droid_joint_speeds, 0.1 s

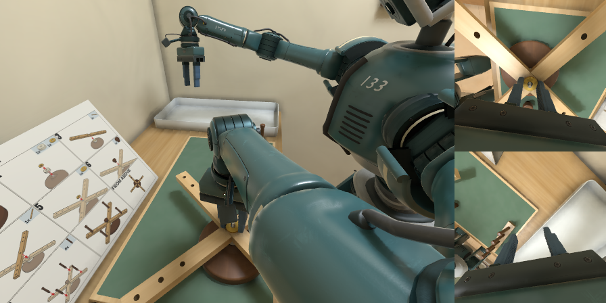R joints 97 37 -74 56 -85 105 -30, 581 -288 230, 0 21 -98, 79 -61 -13, 54. L joints 115 55 -117 127 -82 77 -31, 355 206 102, 0 0 -100, 99 -15 0, 27. Torso joints 377. Base. Camera 314 478 474, 15 -81 -57, -99 -16 -2

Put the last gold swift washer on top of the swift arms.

[0.00, 0.00, 0.00, 0.00, 0.00, 0.00, 0.00, 0.51, 0.00, 0.00, 0.00, 0.00, 0.00, 0.00, 0.00, 0.99, 0.000, 0.000, 0.000, 0.00]
